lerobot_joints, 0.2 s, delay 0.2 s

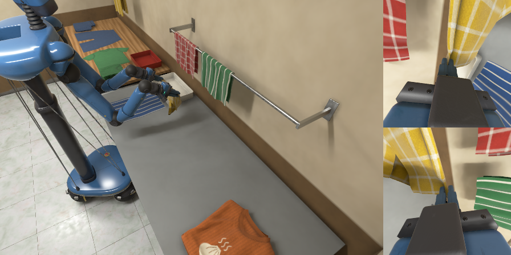R joints 29 22 122 25 -89 -107, 607 -405 325, 85 0 -53, 53 0 85, 9. L joints -48 34 94 -39 -83 -54, 606 -158 298, 84 0 -54, -54 -1 -84, 4. Torso joints 669. Base. Camera 129 -1434 1133, 35 62 -70, 87 -50 -1
{"right_j1.pos": 29.3, "right_j2.pos": 21.7, "right_j3.pos": 121.7, "right_j4.pos": 24.6, "right_j5.pos": -89.1, "right_j6.pos": -107.2, "right_grip.pos": 9, "left_j1.pos": -47.9, "left_j2.pos": 33.6, "left_j3.pos": 94.4, "left_j4.pos": -39.2, "left_j5.pos": -83.4, "left_j6.pos": -53.5, "left_grip.pos": 4, "t1.pos": 668.9, "forward.pos": 0.0, "left.pos": 0.0, "turn_left.pos": 0.0}

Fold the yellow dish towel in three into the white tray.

{"right_j1.pos": 29.4, "right_j2.pos": 22.0, "right_j3.pos": 122.0, "right_j4.pos": 24.6, "right_j5.pos": -89.6, "right_j6.pos": -106.9, "right_grip.pos": 5, "left_j1.pos": -47.9, "left_j2.pos": 33.9, "left_j3.pos": 94.5, "left_j4.pos": -39.3, "left_j5.pos": -83.7, "left_j6.pos": -53.8, "left_grip.pos": 6, "t1.pos": 625.8, "forward.pos": 0.1, "left.pos": 0.2, "turn_left.pos": 0.0}
